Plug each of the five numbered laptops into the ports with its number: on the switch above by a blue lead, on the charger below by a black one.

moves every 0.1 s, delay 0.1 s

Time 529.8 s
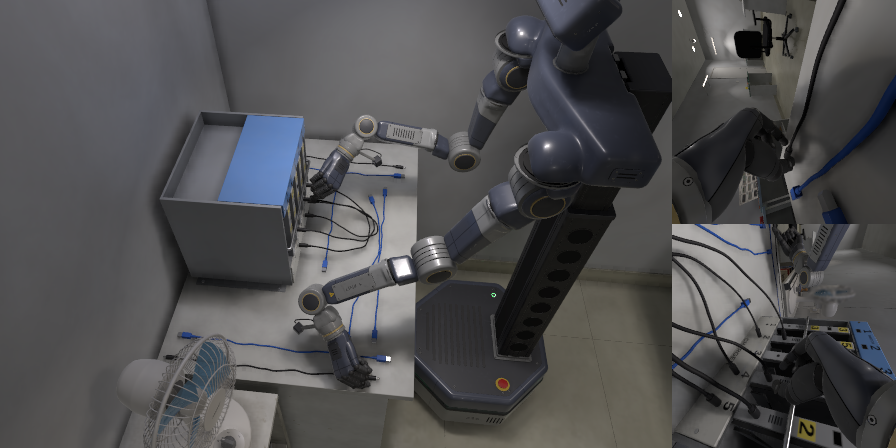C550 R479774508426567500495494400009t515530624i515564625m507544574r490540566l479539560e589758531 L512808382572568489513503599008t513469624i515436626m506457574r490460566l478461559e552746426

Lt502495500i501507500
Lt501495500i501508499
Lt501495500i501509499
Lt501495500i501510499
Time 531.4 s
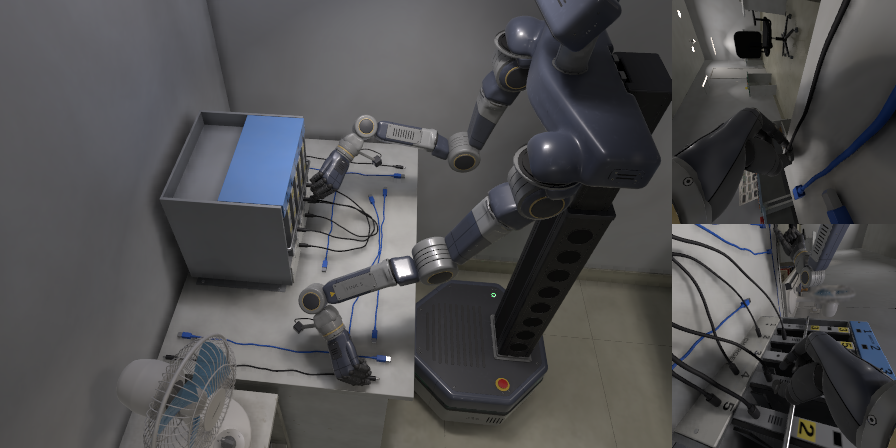C550 R479774508426567500494495400009t515530624i515564625m507544574r490540566l479539560e589758531 L513806382572568489513502599000t515463624i516442626m507456567r490459559l479460553e553747426

L501488501t500495499i501507498m500499498r499499499
Lt500493498m500499500r500499500l500499501
L501499500500500499500m500500501r500499501
Lm500500502
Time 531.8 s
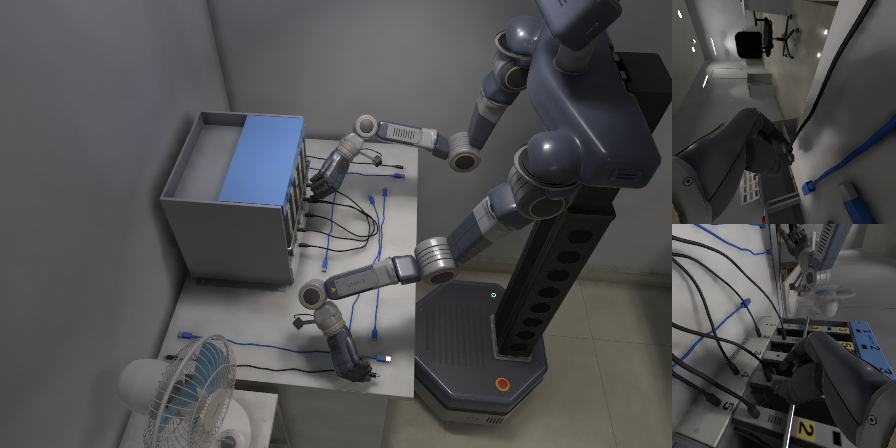C550 R479774508426567500495495400009t515530624i515564625m507544574r490540566l479539560e589758531 L512802383572568489513502599000t515464625i516442626m507455565r490458558l479459552e555748427

hold
L502499501500501500500
L501495508500505501500
L499490517500509501500
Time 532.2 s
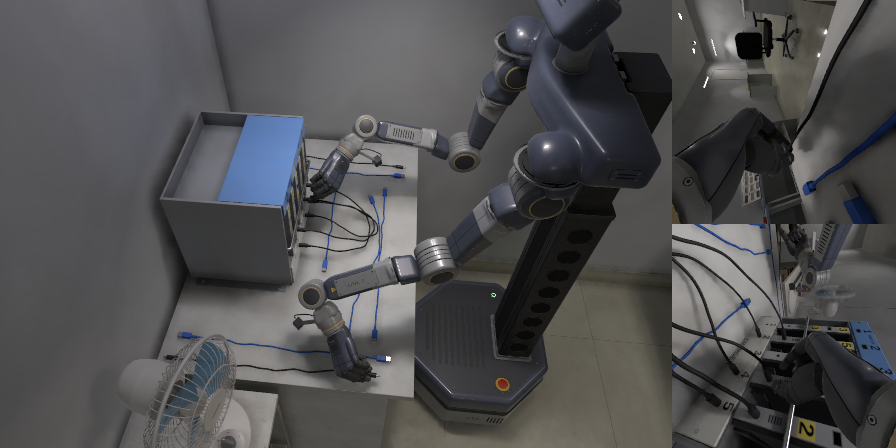C550 R479774508426567500495495400009t515530624i515564625m507544574r490540566l479539560e589758531 L512802383572568488514502599000t515464625i516441626m507455566r490458559l479459553e555748427

L499485526500513502500
L500483532501517502500
L502482535501519502500t501492498r500501501l500501501
L503482536501519502500
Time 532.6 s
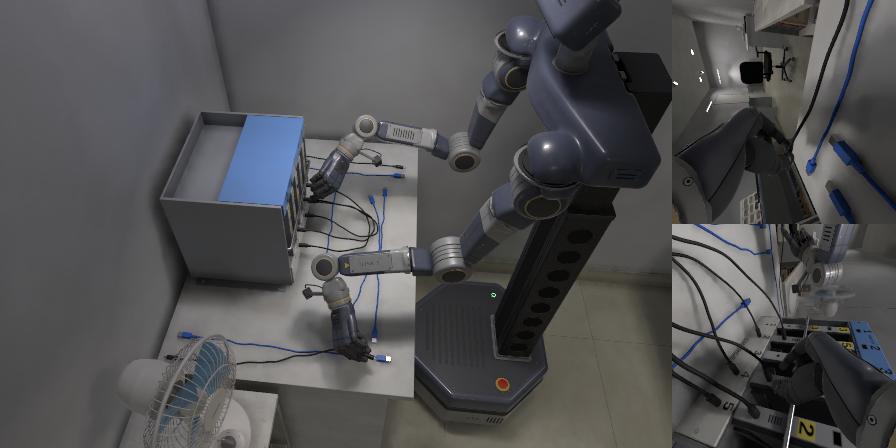C550 R479774508426567500495495400009t515530624i515564625m507544574r490540566l479539560e589758531 L512796395566570473536502593000t515464625i516441626m507455566r490458559l479459553e564753431

L505482536501518502500t501491497i501508497
L507482537501518501500t501490497i501510497m500500499r500499499l500499499
L508482537501518501500i501511497m500500498r500499498l500499498
L509482537502518502500t501489496i502513496m500500497
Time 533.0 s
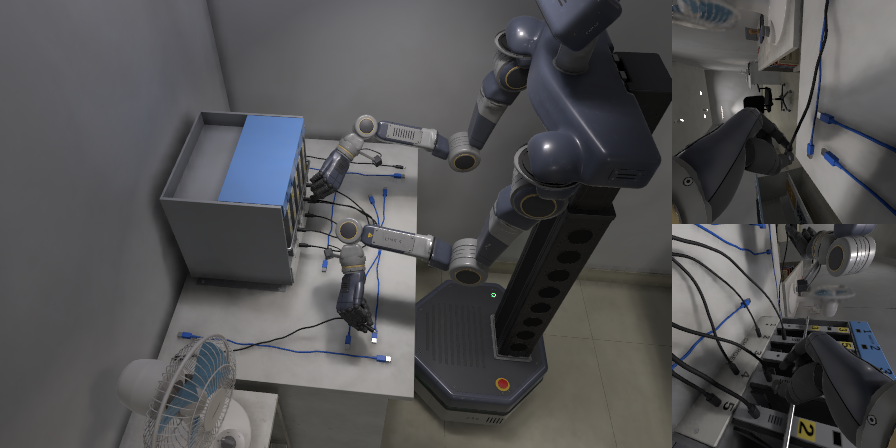C550 R479774508426567500495495400009t515530624i515564625m507544574r490540566l479539560e589758531 L513788410553572456562502579000t515463624i516441626m507455566r490458559l478459553e576758432

L510482538502518502500t501488496r499499498l500499498
L510482538502518501500t501489496i502512496
L510482537502518501500t501488496i502513495
L511482537502518501500t501489497i502512496m500500499r500500499
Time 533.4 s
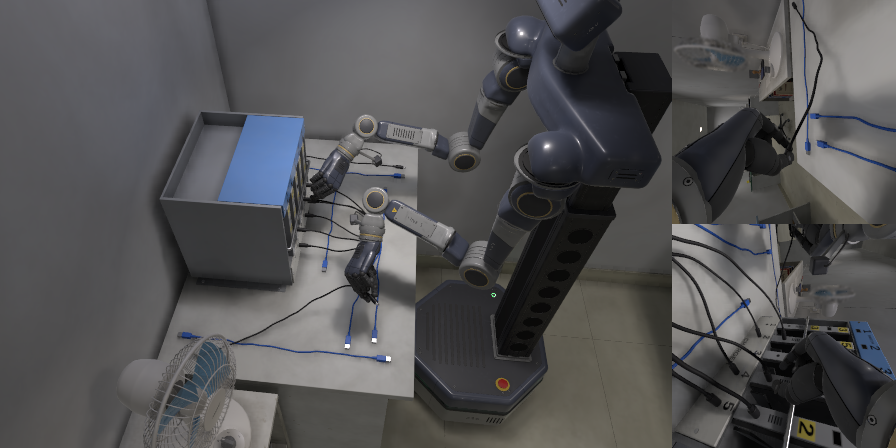C550 R479774508426567500495494400009t515530624i515564625m507544574r490540566l479539560e589758531 L517779429535575444583502555000t515463624i516442626m507455564r490457557l478458551e585760431

L511482537502518501500t501491497i501510497
L511483536502518500500i501509497
L511483534502518500500t501492498i501508498m500500501r500500501l501501501
L510483533502518501500t500493498i501507498m500500502r500500502l501501502
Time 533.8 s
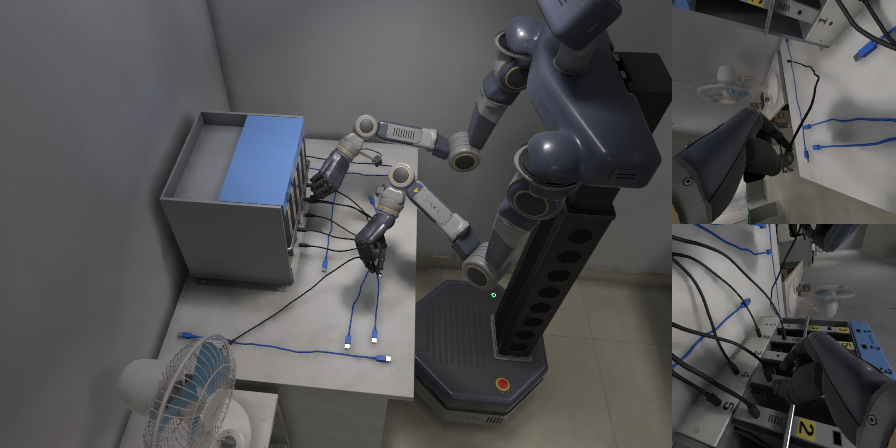C550 R479774508426567500495494400009t515530624i515564625m507544574r490540566l479539560e589758531 L521772443519577439595502533000t515463624i516441626m507455563r490457556l478458551e587760431

L509484532502518500500m500500503r500501502
L508485531502518500500t500494498i501508497r500501502
L506485529502519500500
L505486526501519500500
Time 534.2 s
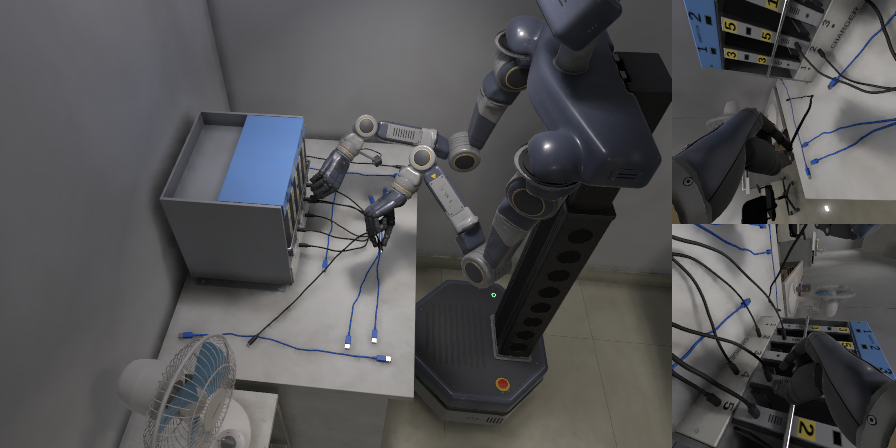C550 R479774508426567500495494400009t515530624i515564625m507544574r490540566l479539560e589758531 L524765458501579439600502504000t515463624i516441626m507455566r490458559l478459553e587760432

L504487524501518500500
L502489522502518500500
L499490518501519500500
L498492515501519500500
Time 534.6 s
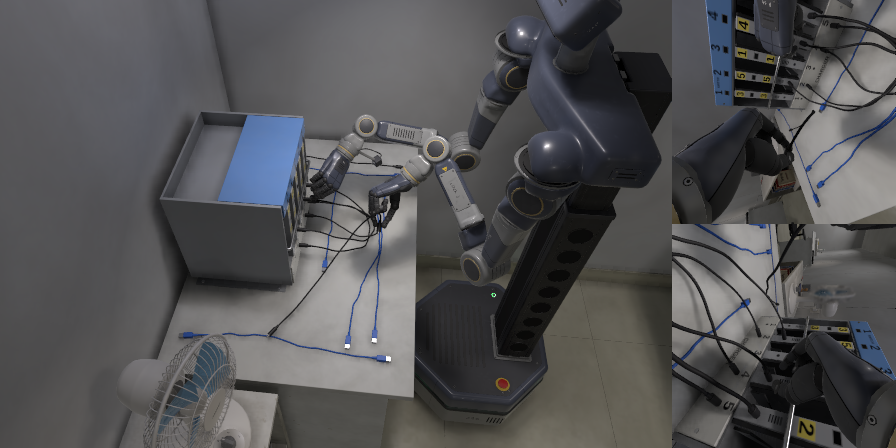C550 R479774508426567500495494400009t515530624i515564625m507544574r490540566l479539560e589758531 L524760468484580442597502476000t515463624i516441626m507455566r490458559l478459553e586760433

L495495512501518500500
L493497508500518500500
L490499504500519500500
L487502501500519500500t500492498i501508498m500501501l500501501
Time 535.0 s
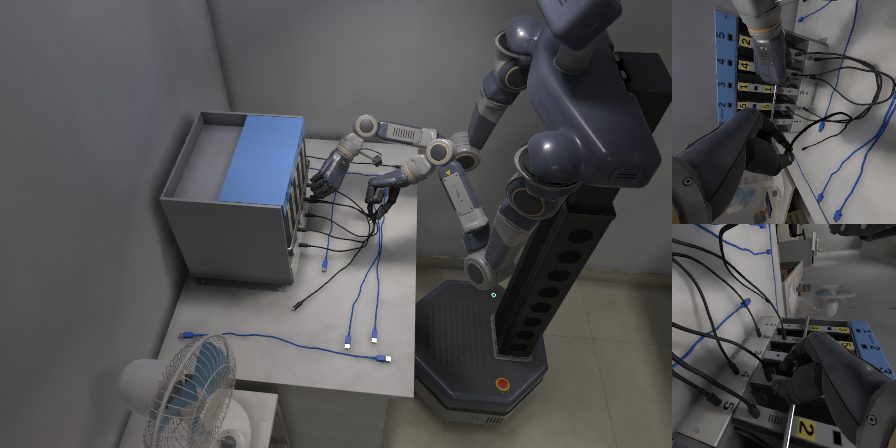C550 R479774508426567500495494400009t515530624i515564625m507544574r490540566l479539560e589758531 L520758474468580449586502449000t515463624i516441626m507455566r490458559l478459553e588760431

L485504498500518501500t500491497i501509498m500501500
L483507495500518501500t500490497i502510497m500500499r500499499l500500499
L480511492500519501500t501489496i502512496m500499498r500499498
L478515488499519501500t501488496i502513496m500499498
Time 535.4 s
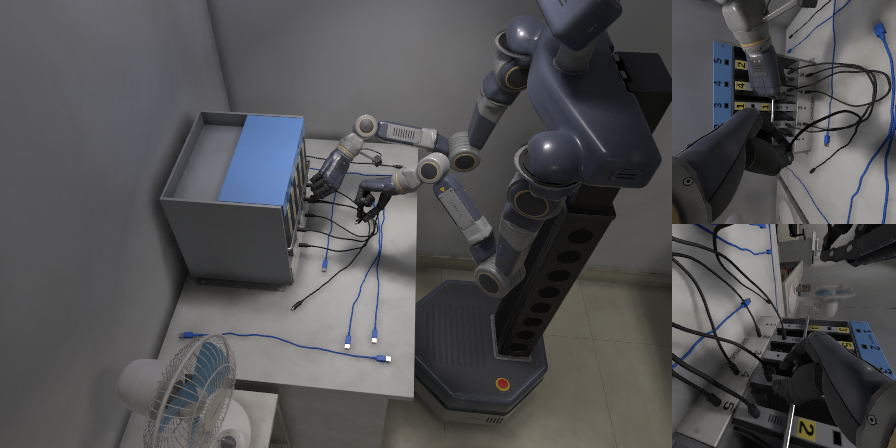C550 R479774508426567500495494400009t515530624i515564625m507544574r490540566l479539560e589758531 L511761473453580462565502424000t514463624i516441626m507455565r490458558l478459553e596761425

L476518485499519501500t501487496i502514496m500500498r500499498l500499499
L474521484499519502500l500499499
L473524484499519503500m500500499
L472526484499519503500t501488496r500500499
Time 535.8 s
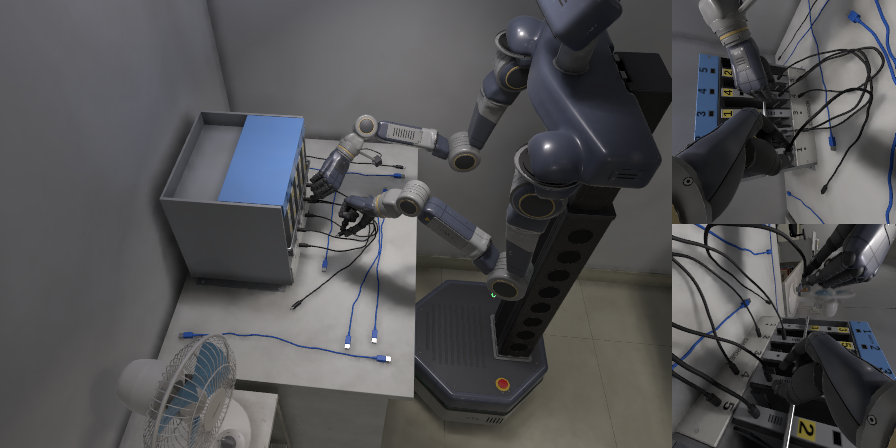C550 R479774508426567500495494400009t515530624i515564625m507544574r490540566l479539560e589758531 L500769467444578473544501410000t514463624i516442627m507455563r490457557l478458552e600761424

L472528485499519504500
L473531487500519504500
L474533490500519504500
L477533495499519505500
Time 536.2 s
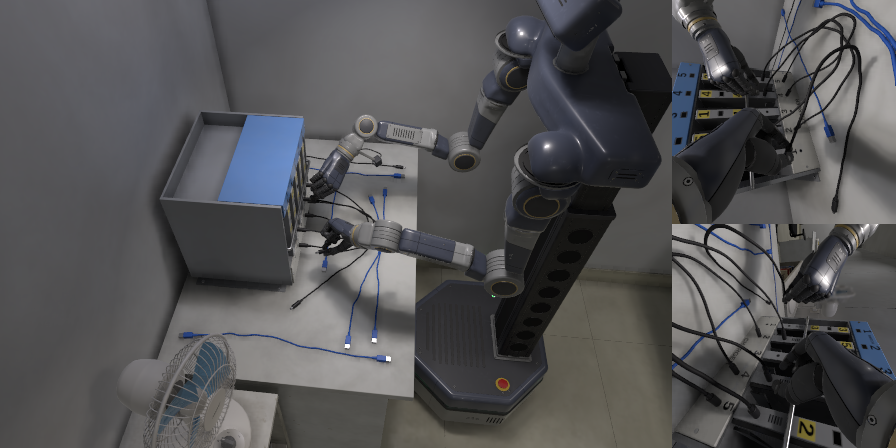C550 R479774508426567500495495400009t515530624i515564625m507544574r490540566l479539560e589758531 L487783461435575490517502401000t514463624i516442627m507455563r490457556l478458551e596761426

L482530501499517505500t501489496i502512496
L486526505500514504500t501490497i502511496
L491520506500511503500i501510497
L496513507500508503500t501493498i501506498m500500501r500500501
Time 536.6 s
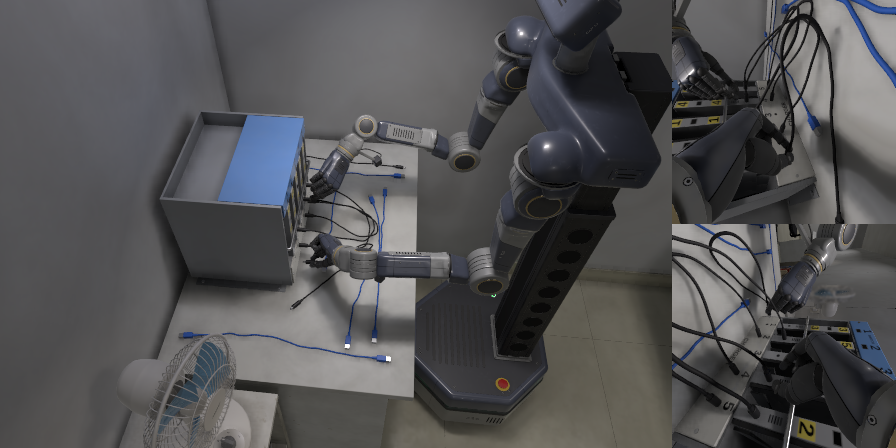C550 R479774508426567500495495400009t515530624i515564625m507544574r490540566l479539560e589758531 L478796462430571506493502400000t514463624i516442626m507455563r490457556l478458551e587760427

L499506505m500501502r500501502l501501501
Li501507498l501501502
L501499500m500501502r500501502
hold
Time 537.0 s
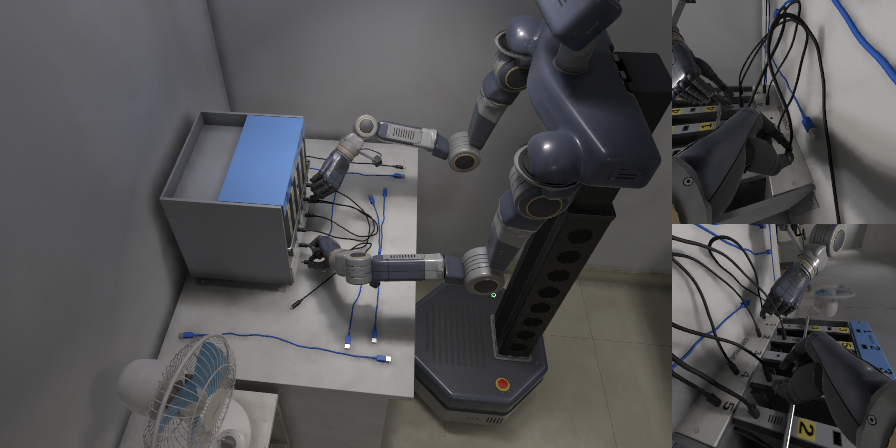C550 R479774508426567500495495400009t515530624i515564625m507544574r490540566l479539560e589758531 L477799464429569510488502401000t514463624i516441626m507456565r490458558l478459553e584760427

hold
hold
hold
L497498500500500503500t501491497i502510497
L493498500501500506500m500499499r500500499
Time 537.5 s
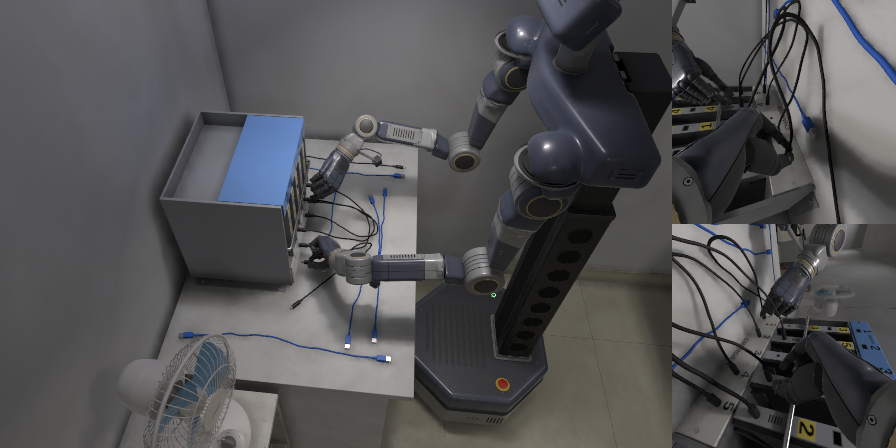C550 R479774508426567500495495400009t515530624i515564625m507544574r490540566l479539560e589758531 L477799464429569509488502401000t514463624i515441627m507456566r490458559l478459553e584760427

L495498500501500505500r500499499l500500499
L499499500
Lm500500499r500499499l500499499
hold
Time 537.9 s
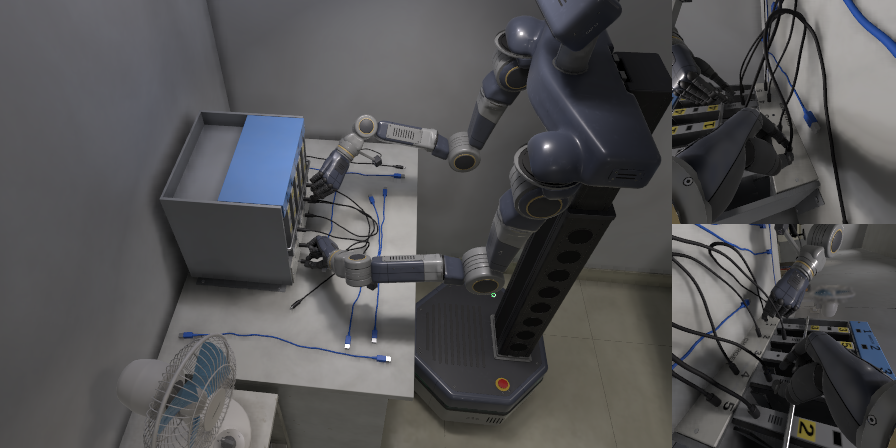C550 R479774508426567500495495400009t515530624i515564625m507544574r490540566l479539560e589758531 L475798464425565510488502401000t514463624i516441627m507455565r490458558l478459552e584760427

hold
L500499500
L498499500500500499500
L498499500
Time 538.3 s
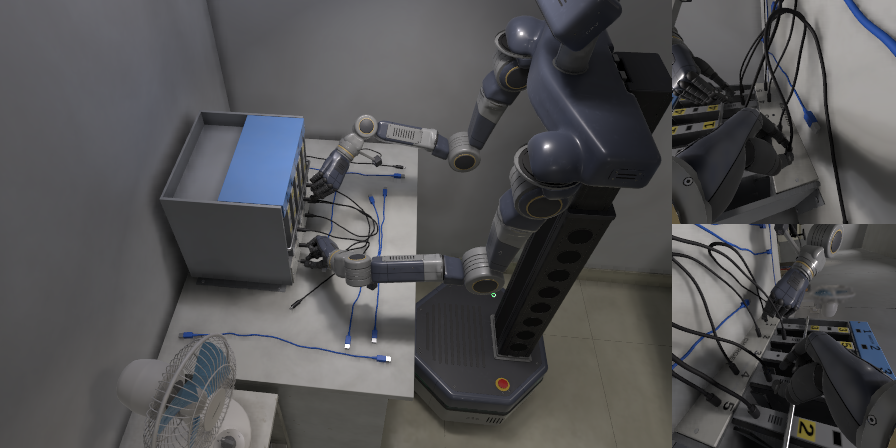C550 R479774508426567500495495400009t515530624i515564625m507544574r490540566l479539560e589758531 L475798464425565510488502401000t514463624i516441627m507456565r490457558l478458552e584759427

L498499500
L498499501
L498499501
L498499500
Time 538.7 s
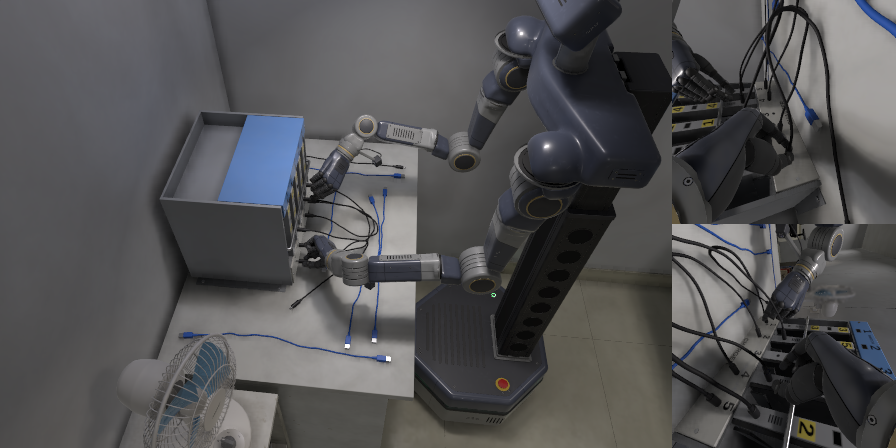C550 R479774508426567500495495400009t515530624i515564625m507544574r490540566l479539560e589758531 L474798464425566510488502401000t515463624i516441627m507456565r490457558l478458552e582759428

L497499500
L496499500500501500500t501489496i501512496m500500499r499500499
L496499500500502500500t501488496i502513496l500500499
L496499499500502501500t501486495i502515495
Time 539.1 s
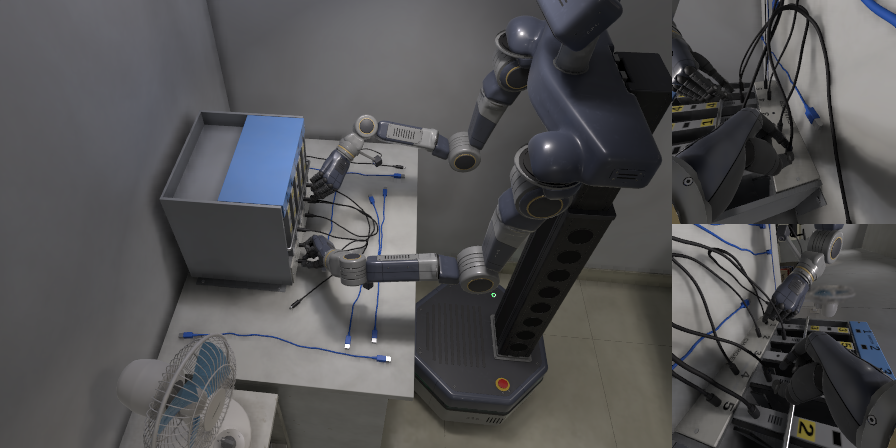C550 R479774508426567500495495400009t515530624i515564625m507544574r490540566l479539560e589758531 L473798465426566511487502401000t516462624i516441626m507455564r490457557l478458552e581759428

L496499499500502501500t500485495i502516494r500500499
Lt500483494i503518493m500499499
Li503519493
hold
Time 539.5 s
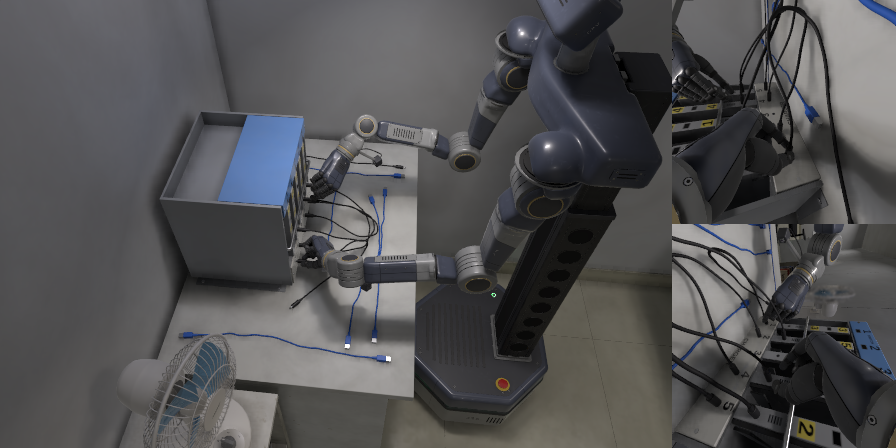C550 R479774508426567500495495400009t515530624i515564625m507544574r490540566l479539560e589758531 L472798465426566513484502401000t516462624i516441626m507455563r490457556l478458551e579759428

hold
hold
L500499500
L502499500t499488496i502514495
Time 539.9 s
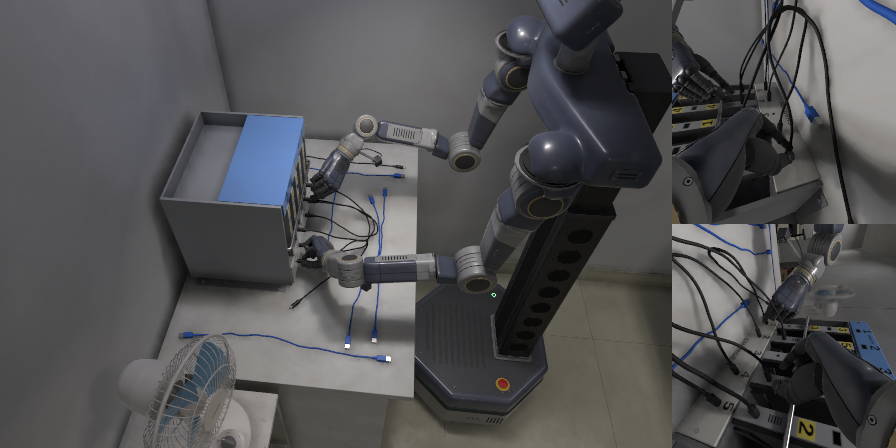C550 R479774508426567500495495400009t515530624i515564625m507544574r490540566l479539560e589758531 L472798465426566513484502401000t516462624i516441626m507454563r490457556l478458551e579759428

L502499500t500496499i501505499
L502499500t501501500i500499500
Lt501502500i500498500
Lt500503500i499497500
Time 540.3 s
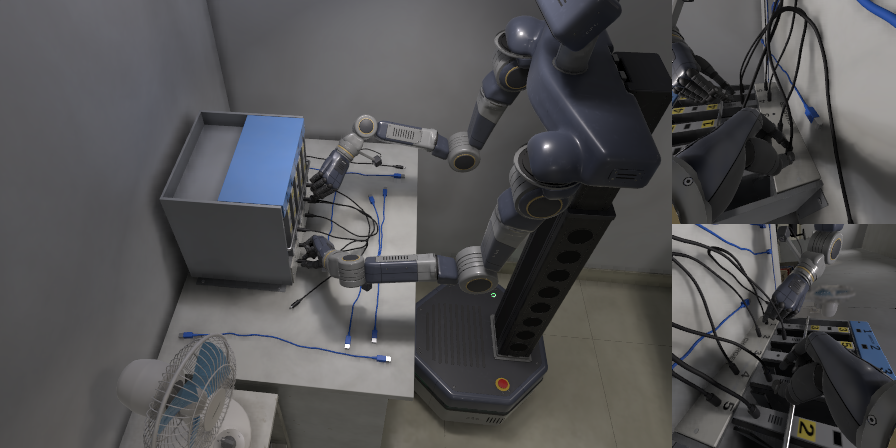C550 R479774508426567500495495400009t515530624i515564625m507544574r490540566l479539560e589758531 L473798465426566513485502401001t516464624i515440627m507454563r490457556l478458551e580759428

Lt500504500i499496500
Lt499506500i499496499m500502503r500501502l501502502
Lt499504500i500498499m500501504r500502506l501502505
Lm499500506r500500505l500501504
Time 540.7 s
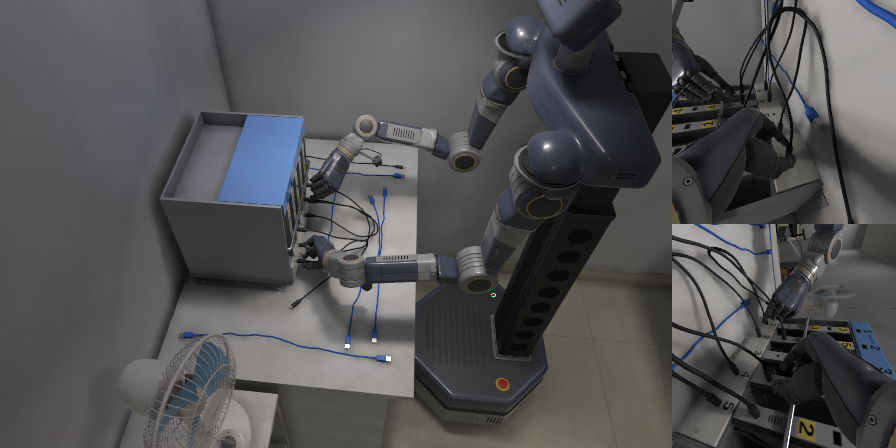C550 R479774508426567500495495400009t515530624i515564625m507544574r490540566l479539560e589758531 L473798465426565513485502401008t516469624i515436626m507456564r490458557l478460552e580759428

Lm499500504r500501503l500501503
Li500501500m500502505r500500502l500500502
L504500501m500502504r500500502
L506501501500498500500m500501504r500500502l501500502
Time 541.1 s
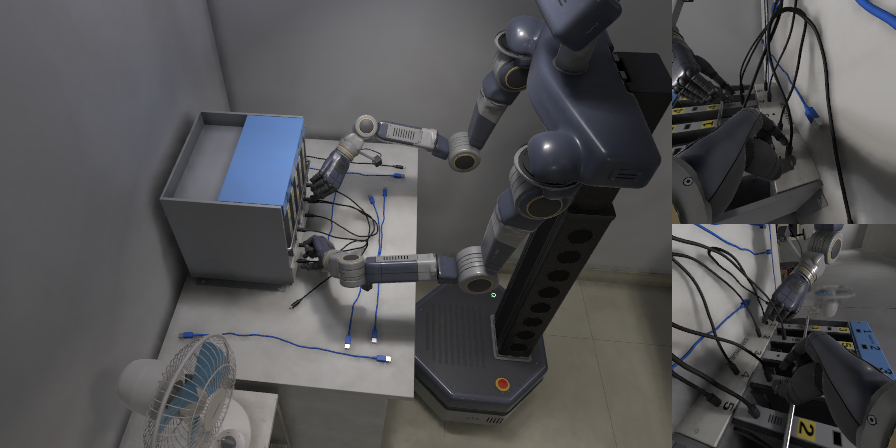C550 R479774508426567500495495400009t515530624i515564625m507544574r490540566l479539560e589758531 L473798465426566513485502401008t515470624i515435626m507457570r490459562l478461557e580759428

L507501501500497500500r500500502
L506500501r500500502l501500502
L504500501500499500500m500499501r500500502
hold
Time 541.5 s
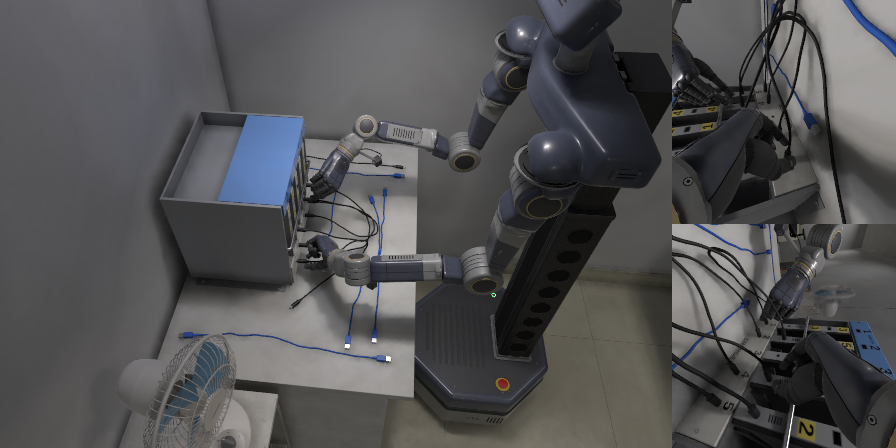C550 R479774508426567500495495400009t515530624i515564625m507544574r490540566l479539560e589758531 L475799465425566511487502401008t515470624i515436626m506458573r490459565l479461559e583759427

Lr500501501
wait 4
L500498499
hold
hold
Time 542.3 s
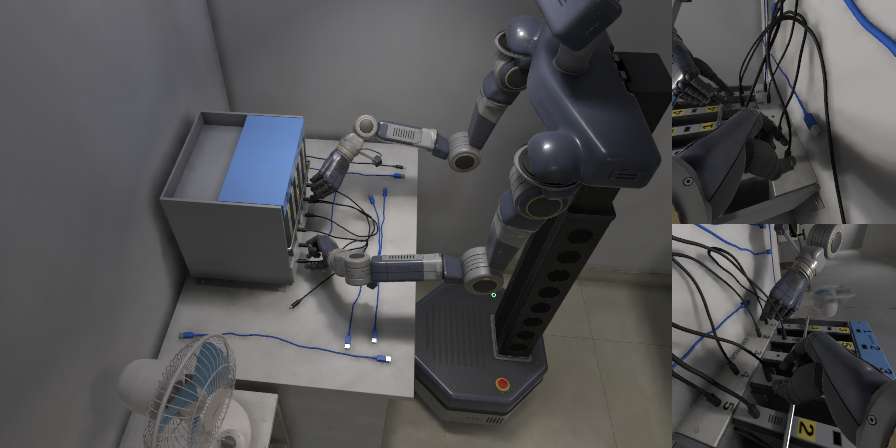C550 R479774508426567500495495400009t515530624i515564625m507544574r490540566l479539560e589758531 L475798465425566510488502401008t515470624i515436626m506457574r490460566l479461559e584759427

hold
Lt500495500i501506500
hold
Lt500495500i501506500
Lt500495500i501506500
Lt499495500i500506500
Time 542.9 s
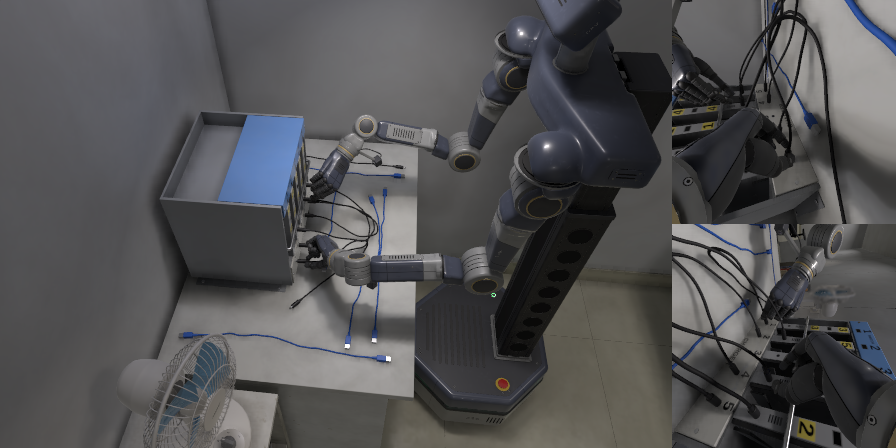C550 R479774508426567500495495400009t515530624i515564625m507544574r490540566l479539560e589758531 L475798465425566510488502401001t515465624i516442626m506457574r490460566l479461559e583759427

Lt500499499i500503499
Lt500493497i501508496m500500499r500500499l500500499
Lm500500497r500500497l500500498
L499499500t500491498i501508498
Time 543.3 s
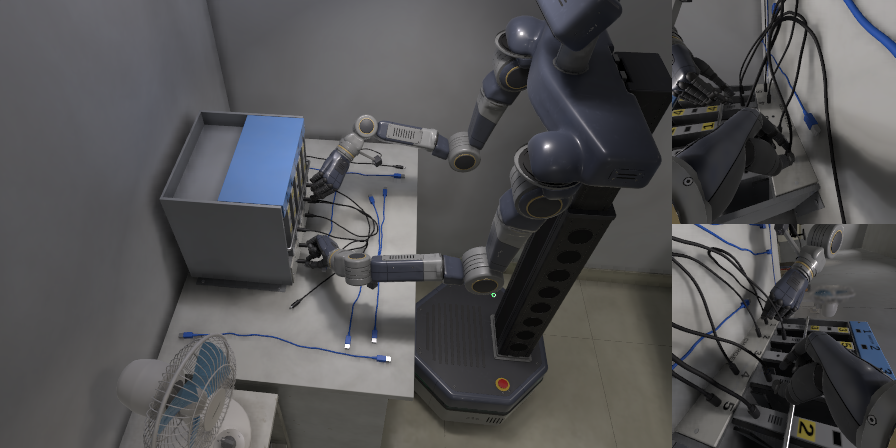C550 R479774508426567500495495400009t515530624i515564625m507544574r490540566l479539560e589758531 L475798465425566510488502401000t515464624i516445625m506457573r490460566l479461559e583759427

L498499500i501508498m500500497r500500497l500500498
L496499500t500492498r500499498
L494499499
L492498499
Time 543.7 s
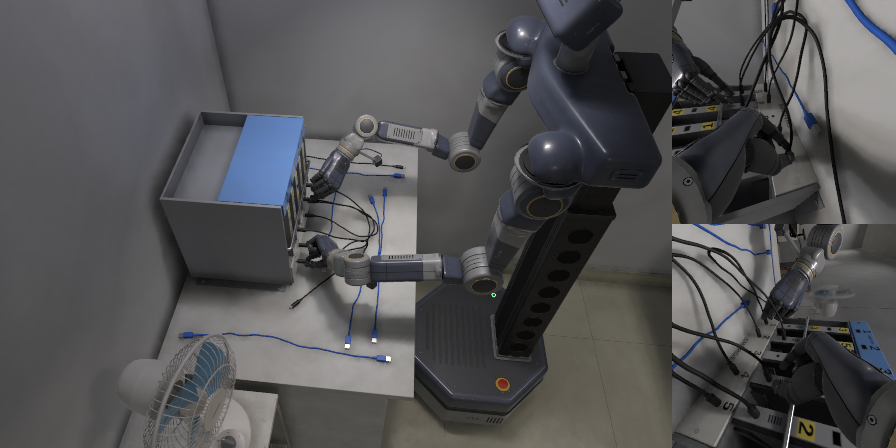C550 R479774508426567500495495400009t515530624i515564625m507544574r490540566l479539560e589758531 L475798465426566511488502401000t516463625i516445626m507457570r490460562l478461557e583759428

L491498499
L490497499
L490497499
L490497499
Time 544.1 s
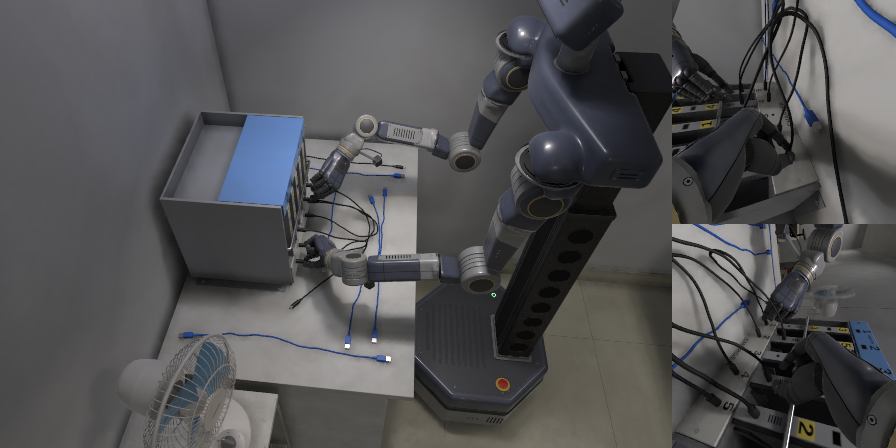C550 R479774508426567500495495400009t515530624i515564625m507544574r490540566l479539560e589758531 L474798465426566511487502401000t517463625i516446626m507457570r490459562l478461556e581759428

hold
hold
hold
hold
hold
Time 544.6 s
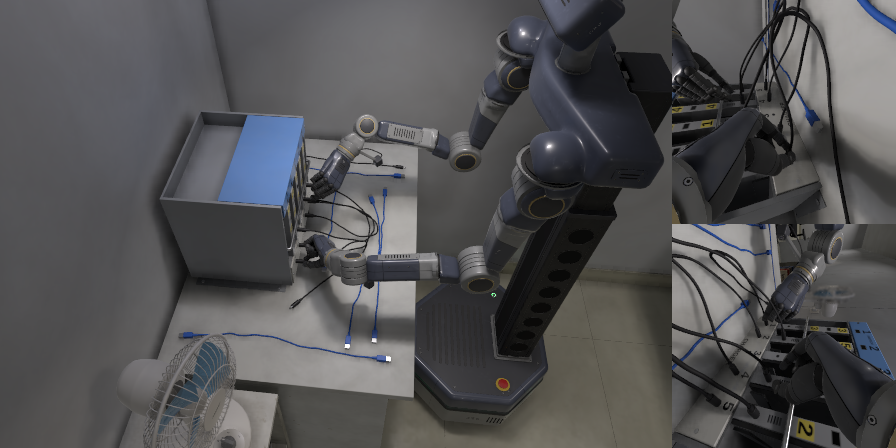C550 R479774508426567500495495400009t515530624i515564625m507544574r490540566l479539560e589758531 L474798465426567511487502401000t517464625i516446625m507457570r490459562l478461556e580759428

R504497505500508499500 L497499499
R508493509500516497500 L503499500t499493498i501506498m500500499
R510490510500519497500 L503500501t500498499i500502499
R512490510500519498500 L503499501t501501500i500499500m500500501
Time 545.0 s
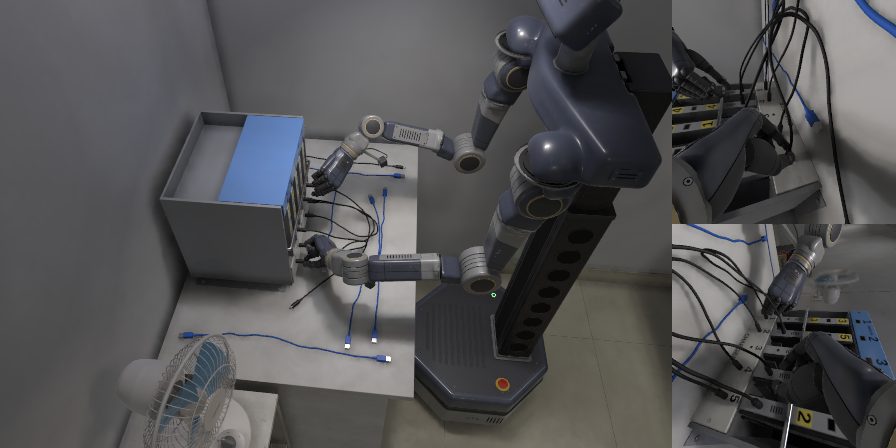C550 R481772511429569512479495402009t515530624i515564625m507544574r490540566l479539560e592759531 L474798465425566510488502401000t516464625i516446625m507457570r490459562l478461556e582759428

R513491510499518498500 L505494500t501502500i500498500m500500501
R513492510499518498500 L509489499t501503500i500497500
R512492510499519498500 L518485498t500505500i499493500
R512493509499519498500 L523485497t499504500i499492500m500500502r500500502l500500502
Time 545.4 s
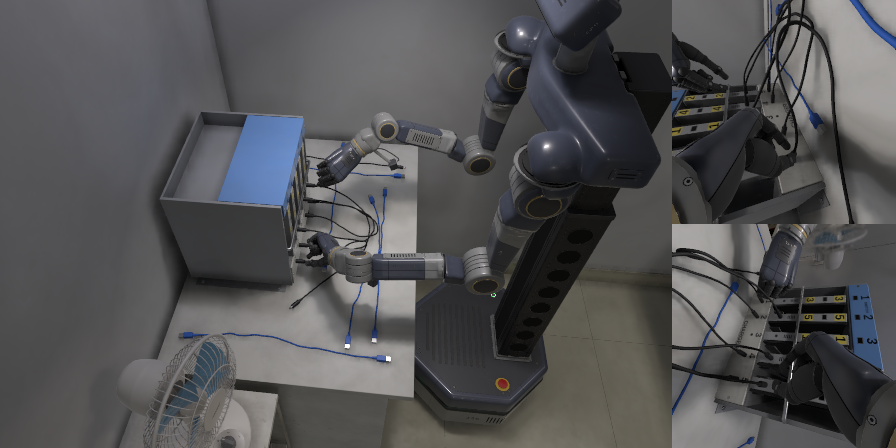C550 R486769517437572530452495412009t515530624i515564625m507544574r490540566l479539560e599760530 L477795465425566510488502401002t517467625i516444625m507457570r490459562l478461556e584760427

R513494509499519498500 L516490497
R513494510499519498500 L504497496500501500500t498501500m500500502r500500502
R512495510499519498500 L498500496m500500502r500500502l501500501
R512495509499519498500 L498499496501501500500l501500501
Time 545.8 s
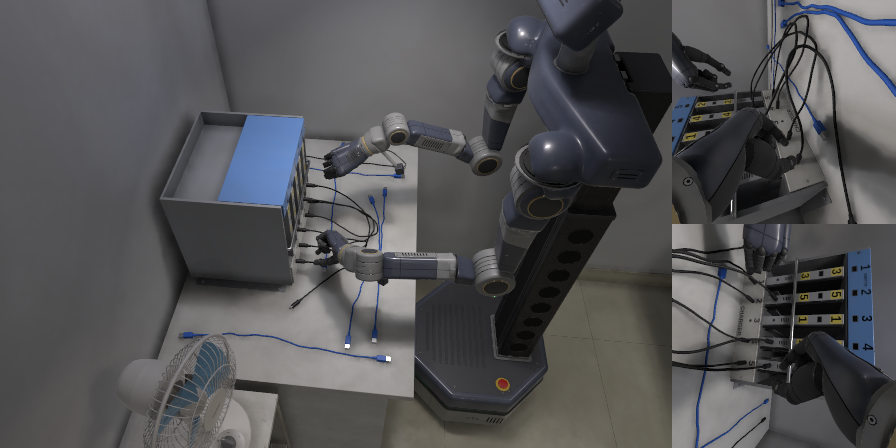C550 R492766522451574545429495430009t515530624i515564625m507544574r490540566l479539560e603760529 L482791463425566511487502401008t516470625i515437625m507457573r490459564l478461558e590760427

R513495509499519499500 L499499496
R514496509499519499500 L499498497500501500500r500501501l500500501
R514496509499518499500 L500498498
R513497510499518500500 L499498497500501500500
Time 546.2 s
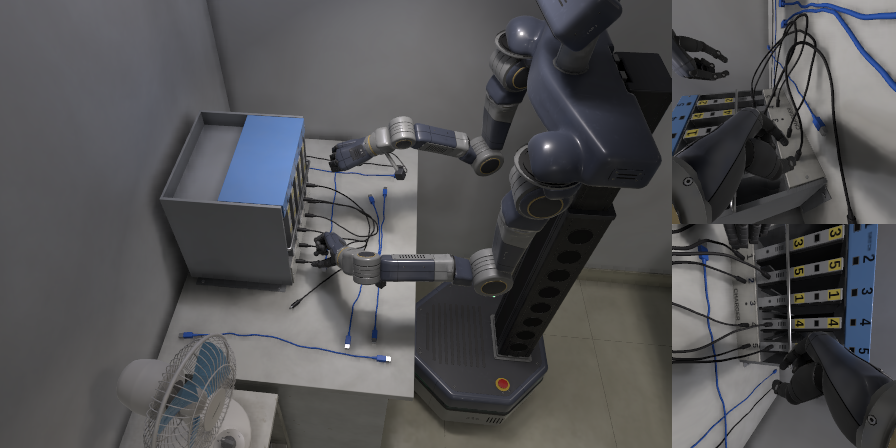C550 R499764526467576556412496453009t515530624i515564625m507544574r490540566l479539560e604760529 L481791462426566512486502401009t515470625i515437625m507457574r490460566l479461559e588760427

R513497510499519500500 L499498497
R514498509499519499500 L499498497
R514498509499519499500 L499498497
R514499509500519499500 L499498497
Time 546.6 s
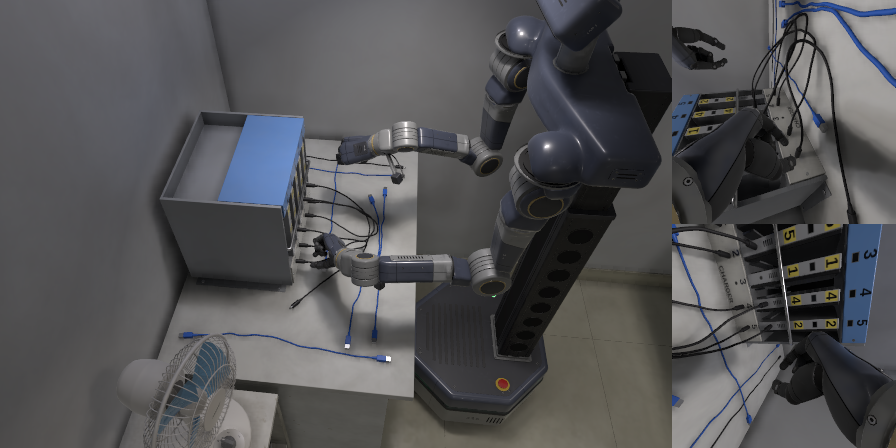C550 R506763531487577562401496484009t515530624i515564625m507544574r490540566l479539560e602760528 L480790460426566513485503401009t515470625i515436625m507457574r490460566l478461560e587760427

R513500509500519499500 L499499498
R513499510500519500500 L499499498500501500500
R514500510499518500500 L499499498
R514501510499518500500 L499499497
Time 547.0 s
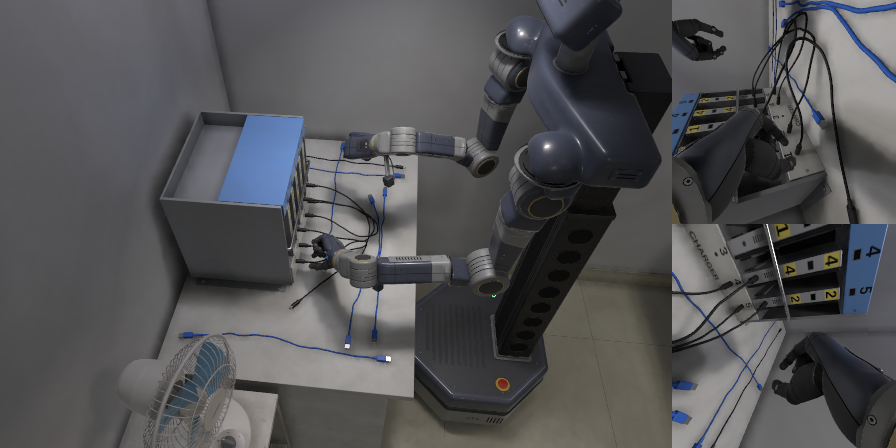C550 R512763535503578563401496510009t515530624i515564625m507544574r490540566l479539560e599760527 L479790459426566514484503401009t515470625i515436625m507457574r490460566l478461560e586760427

R514501511500519500500 L499499497
R514502511500519499500 L499499498501500499500
R513502511499518499500 L499499498
R513502511499518500500 L499499497
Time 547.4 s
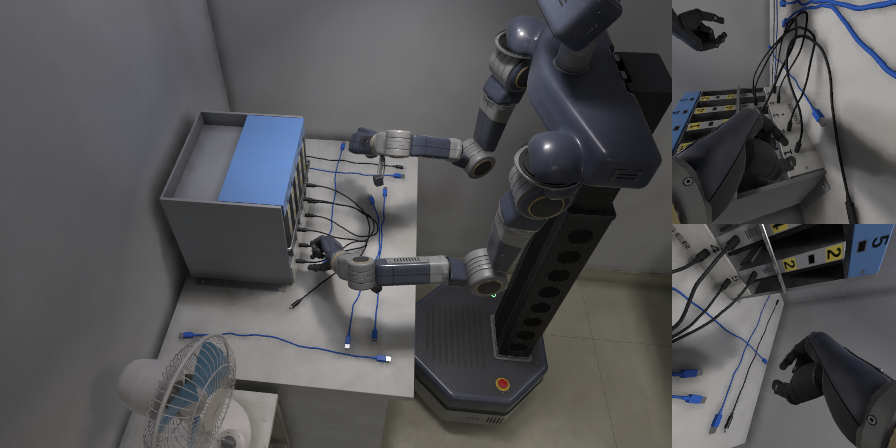C550 R518764539521578559408497538009t515530624i515564625m507544574r490540566l479539560e596759526 L478790458427566514484504401009t515470625i515436625m507457574r490460566l478461560e585760427

R514503512500519500500 L499499497
R514504512500519500500 L499500497
R513505512500519500500 L499500498
R513505513499518500500 L498500498
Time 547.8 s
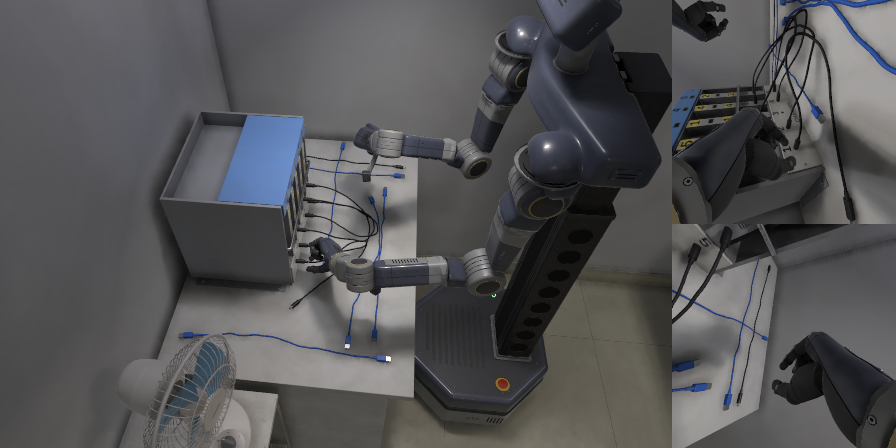C550 R525767545539579548425497566009t515530624i515564625m507544574r490540566l479539560e593759525 L478790457427566514484504401009t515470625i515436625m507457574r490460566l478461560e584760427

R514505514499518500500 L498500497500501499500
R514506514500519500500 L499500497
R513507514500519500500e496498490 L499500498
R514507514499518501500e498498483 L499501498
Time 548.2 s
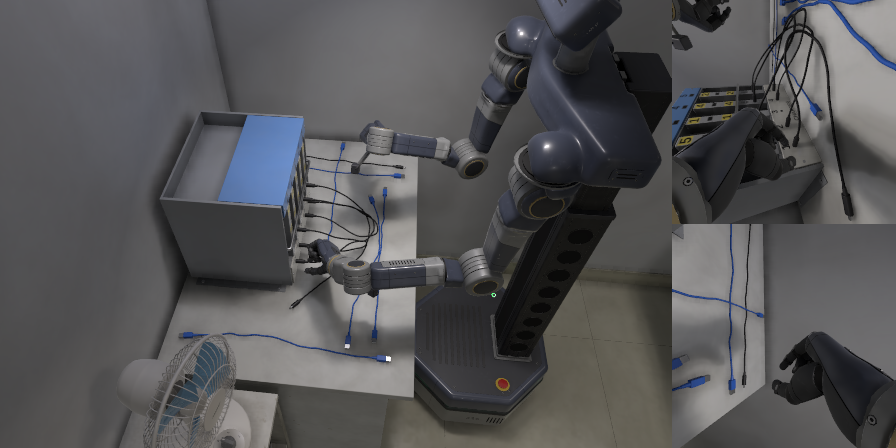C550 R531769550549579536444497583009t515530624i515564625m507544574r490540566l479539560e591758524 L477791456427567515483504401009t515470625i515436625m507457574r490460566l478461560e582759426

R514508514499518501500e497497483 L499501497
R514508515500518500500e495496485 L499500497
R514508515500518500500e493496487 L499500498
R513509516500519501500e492496489 L499501498
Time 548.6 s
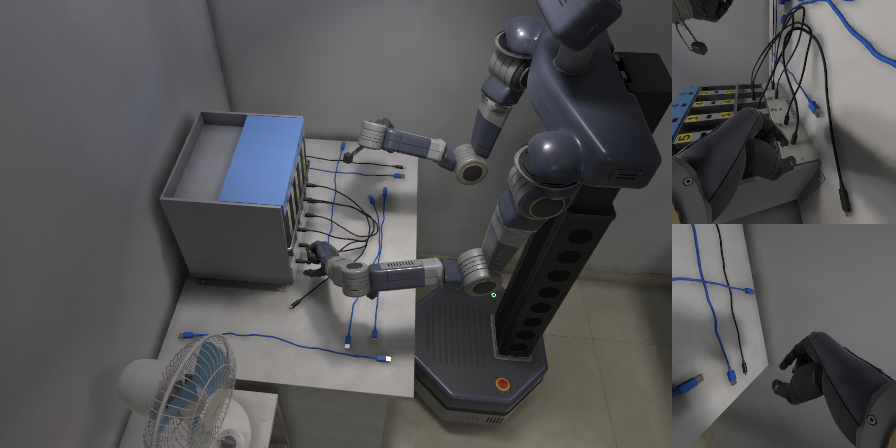C550 R537773556557580520469498595009t515530624i515564625m507544574r490540566l479539560e590757517 L476791455427567515483504401009t515470625i515436625m507457574r490460566l478461560e581759426

R514509516500519501500e491495492 L498501498
R514509516500518501500e491495494 L498500498501501499500
R515510516500518501500e491496495 L499500497
R515510515500518501500e490496497 L499501497
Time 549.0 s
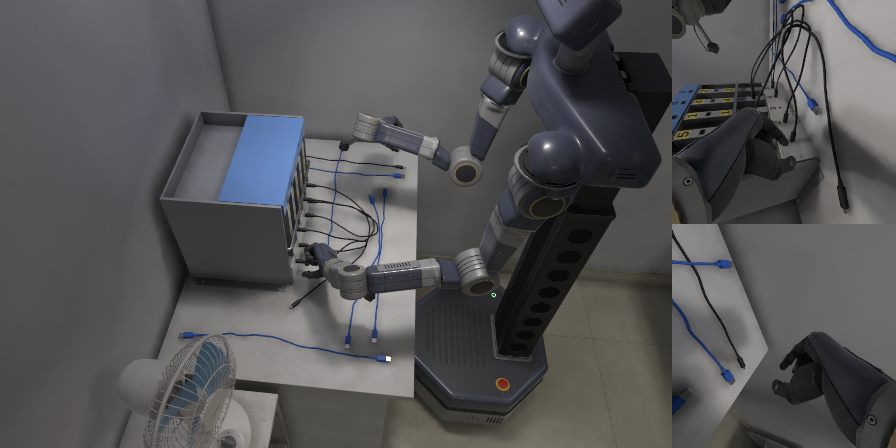C550 R543777562559581503498498600009t515530624i515564625m507544574r490540566l479539560e587755514 L475792454428568516483505402009t515470625i515436625m507457574r490460566l478461560e580759426

R514509513500517501500e490496498 L499501498
R512508511500514501500e490496497 L499500498
R509505509500510501500e492496496 L499500498
R507503506501507501500e494496496 L498500498
